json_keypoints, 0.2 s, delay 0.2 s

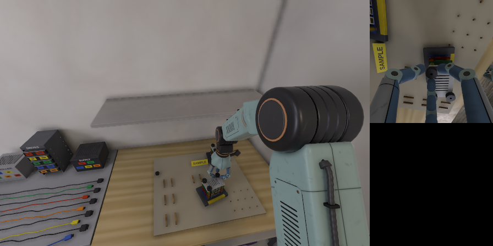R 473 -41 118, 1 0 -100, -95 31 -1, 27, tips 0 -22 146, 19 11 146, -19 11 146. Base. Camera 56 195 734, 81 -14 -56, -17 -99 0
{"arm": {"points": [471.5, -41.6, 238.4, 495.7, -48.5, 118.7, 450.5, -33.9, 118.2], "thumb": [0.0, -21.6, 146.3], "index": [19.1, 10.5, 146.2], "middle": [-18.9, 10.9, 146.3]}, "base": [0.0, 0.0, 0.000]}

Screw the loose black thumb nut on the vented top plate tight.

{"arm": {"points": [472.2, -41.2, 238.6, 485.4, -56.0, 118.6, 460.3, -26.6, 118.5], "thumb": [0.0, -17.6, 146.3], "index": [15.1, 8.5, 146.2], "middle": [-14.9, 8.9, 146.3]}, "base": [-0.1, 0.1, 0.000]}
